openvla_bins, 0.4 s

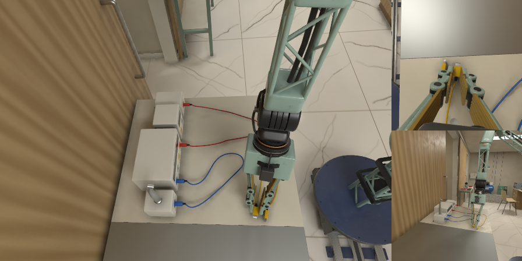R 190 231 752, 0 81 58, -97 -14 21, 16. Base. Camera 818, -11 -51 -85

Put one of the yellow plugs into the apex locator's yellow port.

104 83 131 130 150 171 13 128 128 128
